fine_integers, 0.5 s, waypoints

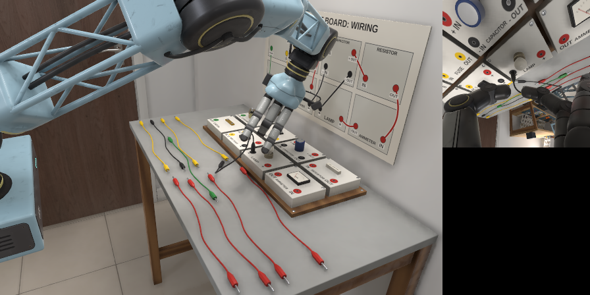R 746 56 112, -35 21 -91, -70 -70 11, 17, tips 0 -21 158, 30 121 161, 0 19 160, -30 123 159. Camera 241 -652 503, 42 79 -46, 89 -46 0
74599,5648,11227,-27732,11835,6413,1685,0,-2142,15785,3034,12053,16070,0,1873,15997,-3034,12278,15877

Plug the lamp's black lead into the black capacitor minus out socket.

71489,7211,12599,-23077,18365,5261,1653,0,-2142,15832,3034,12295,15819,0,1920,16020,-3034,12487,15726
